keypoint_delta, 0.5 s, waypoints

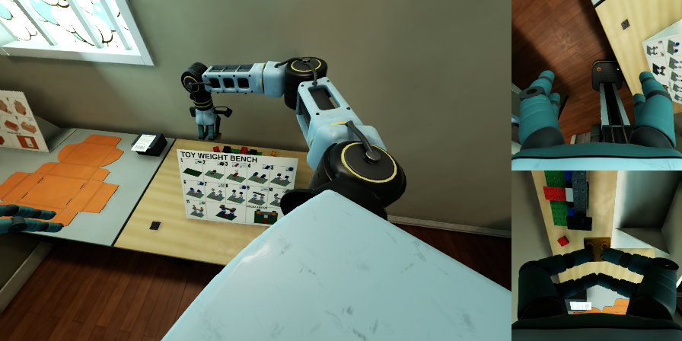R -169 465 503, 0 100 -1, -9 -1 -100, 12, tips 19 -13 109, 19 15 110, -19 6 108, -19 -5 107. L -412 302 55, 0 100 0, 62 0 79, 112, tips 19 66 131, 19 -66 131, -19 -66 131, -19 66 131. Base. Head -52 54. Camera 1484, 0 81 59, 100 0 0

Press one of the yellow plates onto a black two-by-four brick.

R512598543502500491502500515t500507496i500488492m500492494r500508494 L500500500500500499500500499 B500500500 E501500
